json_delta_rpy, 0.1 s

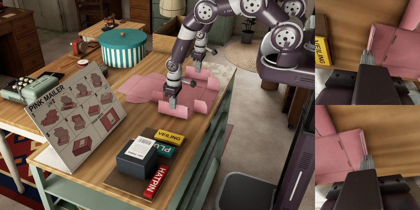R 482 -207 923, 1 0 -100, 2 -100 0, 3. L 471 201 923, 0 -1 -100, 2 -100 1, 2. Base. Camera 57 1255 1689, 35 -75 -56, -91 -42 0

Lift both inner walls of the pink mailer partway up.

{"right": {"position": {"x": -0.1, "y": 0.0, "z": 0.7}, "grip": 0.00}, "left": {"position": {"x": 0.2, "y": -0.2, "z": 0.7}, "grip": 0.00}}
